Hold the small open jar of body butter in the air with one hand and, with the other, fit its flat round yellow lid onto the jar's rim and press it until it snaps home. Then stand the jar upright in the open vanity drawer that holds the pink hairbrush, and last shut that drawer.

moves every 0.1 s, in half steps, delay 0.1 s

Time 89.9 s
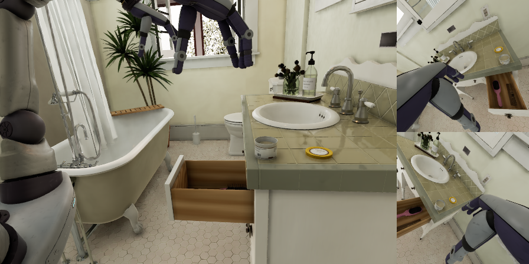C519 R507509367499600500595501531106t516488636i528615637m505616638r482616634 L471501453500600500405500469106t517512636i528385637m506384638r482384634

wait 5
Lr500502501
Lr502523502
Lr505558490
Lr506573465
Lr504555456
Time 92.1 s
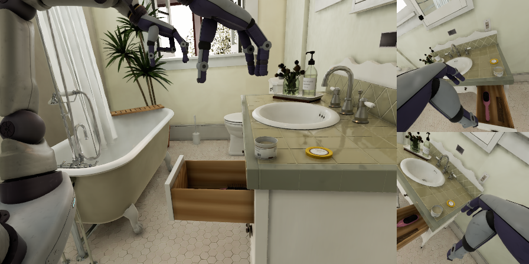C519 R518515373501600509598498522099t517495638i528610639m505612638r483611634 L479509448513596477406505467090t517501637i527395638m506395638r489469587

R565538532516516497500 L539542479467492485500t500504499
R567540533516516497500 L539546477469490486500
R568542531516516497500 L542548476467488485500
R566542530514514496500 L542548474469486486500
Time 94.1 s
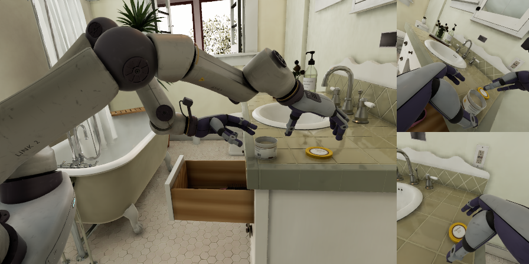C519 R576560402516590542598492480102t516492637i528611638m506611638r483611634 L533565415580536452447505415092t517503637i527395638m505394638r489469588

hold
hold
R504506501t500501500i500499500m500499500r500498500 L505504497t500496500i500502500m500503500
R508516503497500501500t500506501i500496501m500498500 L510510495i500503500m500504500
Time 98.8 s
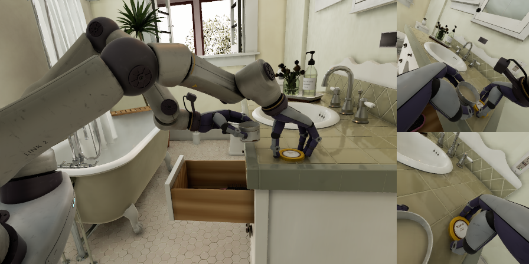C519 R563575404500600504597499523066t517511637i526591638m506594638r485587634 L535562419580536452447505415055t516484637i526412638m505413637r489472571

Ri499488499
R502502501t501522497i499486499m500492499r500498500
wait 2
R502492501r500497500
R499482502
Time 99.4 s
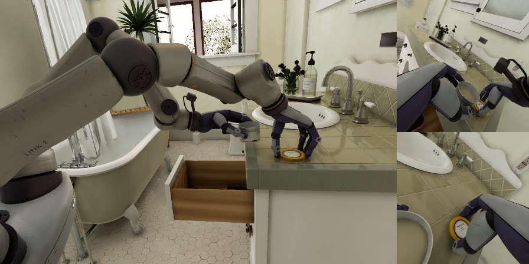C519 R563575404500600504597500523063t517513637i526591638m505594638r485586634 L535562419580536452447505415055t516484637i526412638m506413637r489472571

R497462503 L500498500499500502500
R495446503
R492428506 L502498501
R486416510500502500500 L502498501501500503500
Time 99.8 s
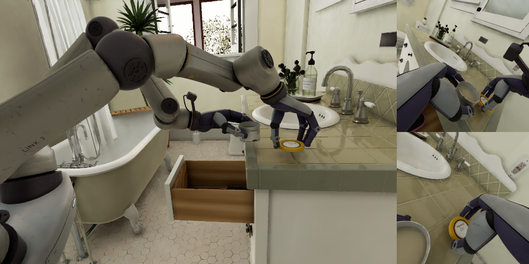C519 R562566404500600504597499522063t517513637i526591638m506594638r485586634 L535562419580536452447505415055t516484637i526412638m505413637r489472571

R473408518
R461416527 L500496500501500503500
R445430539
R436454542499502502500 L500498500
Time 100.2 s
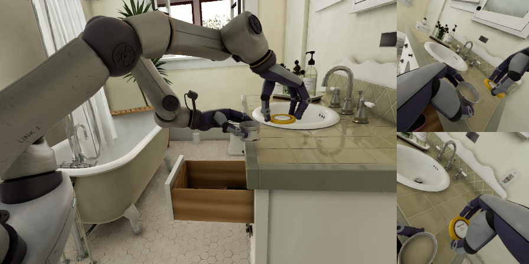C519 R555547409500600504598499522063t517513637i526591638m505594638r485586634 L535561419579538453447504415055t516484637i526412638m505413637r489472571

R436478540 L502498501499500502500
R446494535
R462502525
R475504517
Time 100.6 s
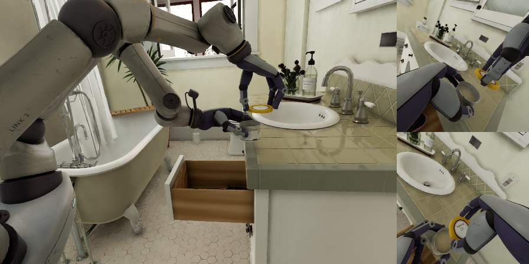C519 R542543417500600504598500521063t517513637i526591638m505594638r485586634 L536561419579539452447504415055t516484637i526412638m505413637r489472571

R487502506t502522497
hold
R500502500
hold
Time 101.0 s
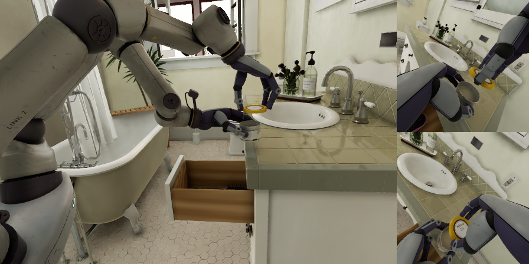C519 R540543419499600504598500521063t518513637i526591638m506594638r485585634 L536561419579539452447504415055t516484637i526412638m505413637r489472571

hold
hold
R496506501500496500500
R489514501498492499500 L500498500501500503500t505460489m500520495
R485524501496486499500
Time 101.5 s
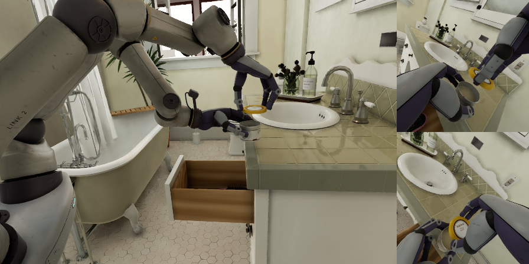C519 R540544419499600504598500522063t518513637i526591638m505594638r485585634 L536561419579539452447504415055t516484637i526412638m506413637r489472571

R482534503498484499500
R489532503
R496524501 L500500500499500502500
R497514501
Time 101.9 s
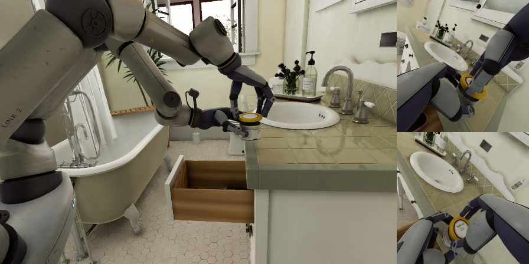C519 R537550419500600502595500530063t518513637i526591638m506594638r485585634 L536561419578540453447504415055t518484637i526412638m505413638r489472571

hold
R500500500
hold
hold
hold
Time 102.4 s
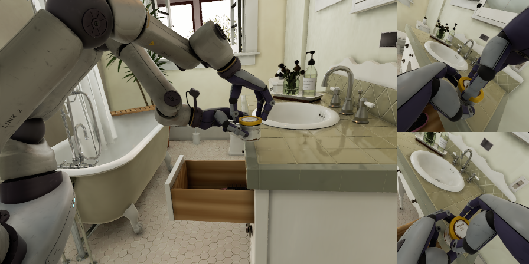C519 R536552419500600502595500530063t518513637i526591638m506594638r485585634 L536561419578540453447503415055t518484637i526412638m506413638r489472571

R502504501498498499500
R504508501496498501500
R504508501497500501500
R499506502
hold
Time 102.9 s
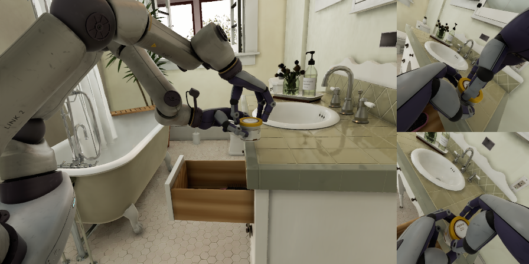C519 R537553419499600501595501531063t518513637i526591638m506594638r485585634 L536561419578541453447503415055t518484637i526412638m506413638r489472571

R497502501
R498504499 Lt503460489
R499504497
R501504496
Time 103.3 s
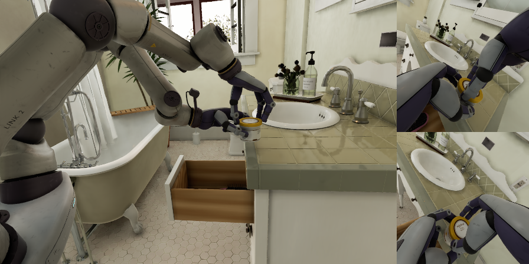C519 R537553419500600501595500531063t518513637i526591638m505594638r485585634 L536561419578541452447503415055t517484637i526412638m505413638r489472571

R503504499
R502506501
R499506502
R499506502
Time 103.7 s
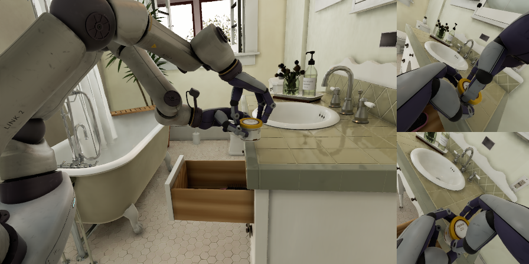C519 R537554419499600501595500531063t518513637i526591638m506594638r485584634 L536561419578540452447503415055t517484637i526412638m505413638r489472571

hold
hold
hold
R502504501
R501504503
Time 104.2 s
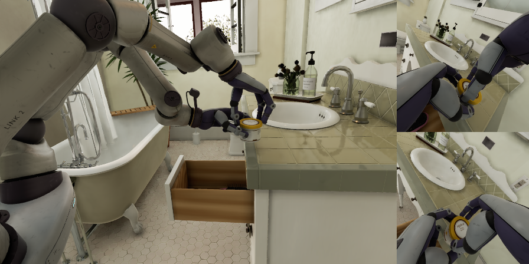C519 R537554419499600501595500531063t518513637i526591638m506594638r485584634 L536561419578541452447502415055t517484637i526412638m505413638r489472571

R499504504
R495504503
R496504501 L498496499
R498504499
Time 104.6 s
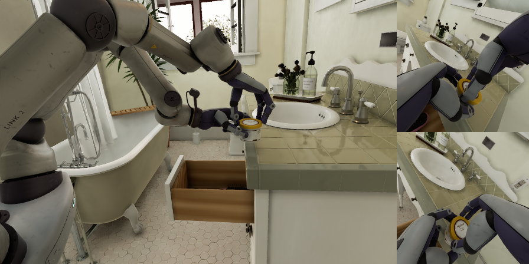C519 R537554419499600501595500531063t517513637i526591638m505594638r485584634 L536561420578541452447502415055t517484637i526412638m506413638r489472571

R499504497
R501504496
R504504499
hold
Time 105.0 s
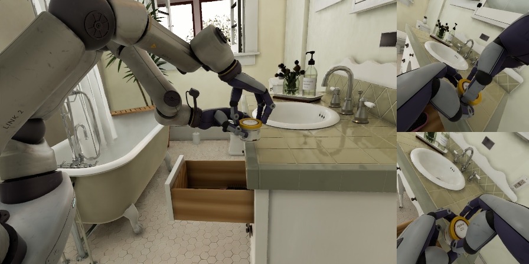C519 R537554419500600501595500531063t518512637i526591638m505594638r485584634 L536561419578541452447503415055t516484637i526412638m505413638r489472571

R503504503
R499504502
R497504501
hold
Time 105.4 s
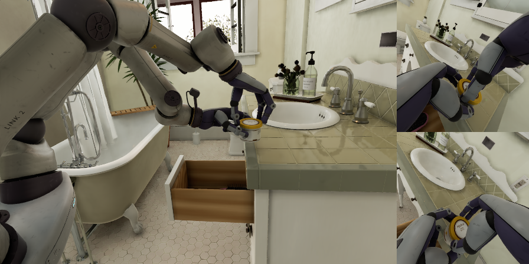C519 R537554419499600501595500531063t517512637i526590638m505594638r485584634 L536561419578541452447502415055t517484637i526412638m506413638r489472571

hold
R500498500
R500492500
R502482501
R504474499
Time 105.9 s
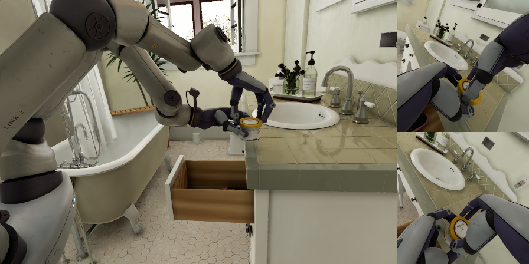C519 R537553419499600501595500531063t517512637i526590638m505594638r485584634 L536561420578540452447503415055t517484637i526412638m506413638r489472571

R511464499
R515460499
R515468499
R511482499
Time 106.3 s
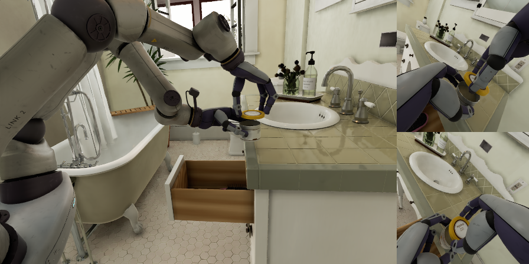C519 R539546419499600501595500531063t518512637i526591638m505594638r485584634 L536561419578540453447503415055t517484637i526412638m506413638r489472571

R506492500
hold
hold
hold
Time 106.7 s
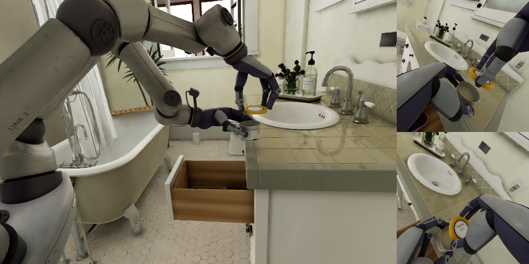C519 R540544419499600501595501531063t518512637i526591638m506594638r485584634 L536561419578540453447503415055t517484637i526412638m505413638r489472571

R496504501499504497500
R489510503497510497500 L500500500502500501500
R482524504495514496500
R480534504495514496500 L500498500501500503500
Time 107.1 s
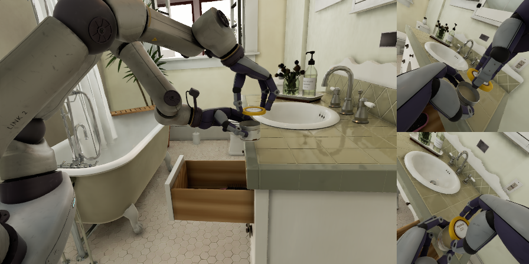C519 R539545419501600499596499526063t518512637i526591638m506594638r485584634 L536561420578541453447503415055t517484637i526412638m505413638r489472571

R486532504497510497500
R494524500 L498498499502500501500
R498516499499500502500
L500498500
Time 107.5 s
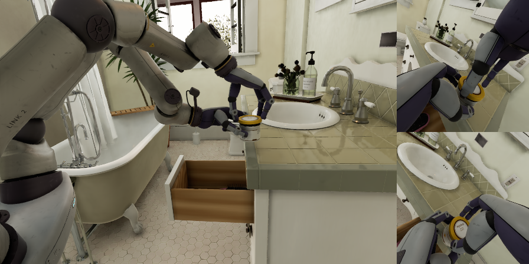C519 R537552419502600497598498520063t518512637i526591638m506594638r485584634 L535561419578542453447504415055t517484637i526412638m505413638r489472571

hold
hold
R500504500
R501506498
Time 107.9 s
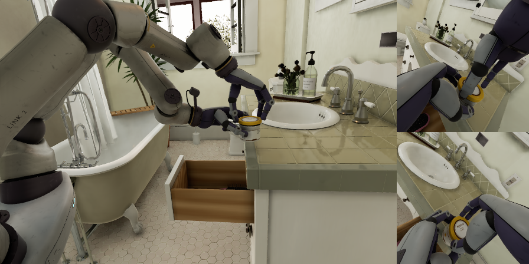C519 R537552419502600497598499521063t518512637i526591638m506594638r485584634 L535561419578542453447504415055t517484637i526412638m505413638r489472571

R502506501
R501506503
R499504502
R498502499
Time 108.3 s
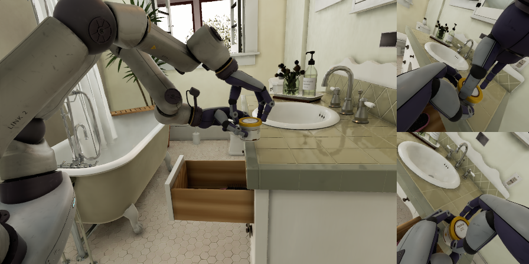C519 R537553420502600497598499521063t517512637i526590638m506594638r485584634 L535561420578542453447503415055t517484637i526412638m506413638r489472571

R499502497
hold
R501502498
R503504499
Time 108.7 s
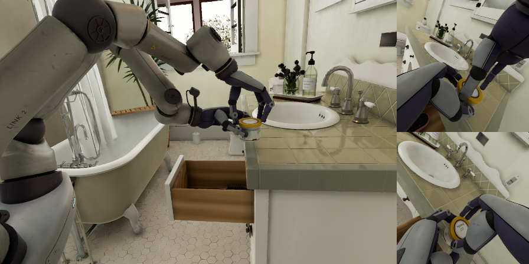C519 R537553419502600497598499521063t517512637i526590638m505594638r485584634 L535561419578542453447503415055t517484637i526412638m506413638r489472571

R502506501
R499506502
hold
hold
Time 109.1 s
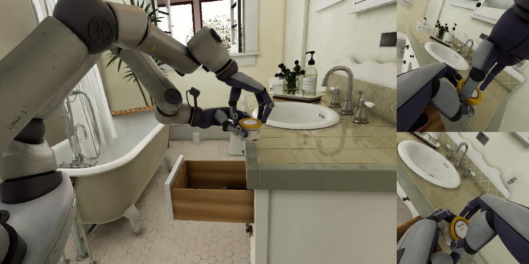C519 R537554419502600497598499521063t517512637i526590638m506594638r485584634 L535561420578542453447503415055t517484637i526412638m505413638r489472571

R502504501
hold
R501502503
R499502504
R497502503
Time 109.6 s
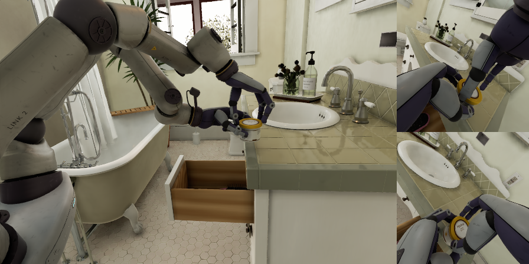C519 R537554419502600497598499521063t517512637i526590638m506594638r485584634 L536561420578542453447503415056t517484637i526412638m505413638r489472571

R496502501
R497502497
hold
R501504498500500500500
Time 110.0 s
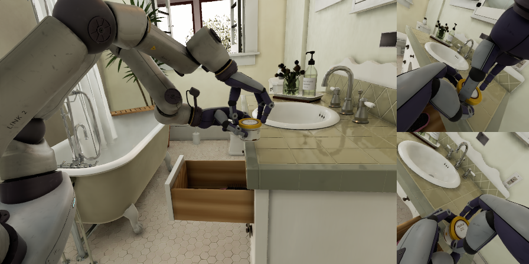C519 R537554419502600497598499521063t517513637i526591638m505594638r485584634 L535561420578542453447503415055t517484637i526412638m506413638r489472571

R504504499
hold
R503504503t503522498m500492499r500501500
R499504502
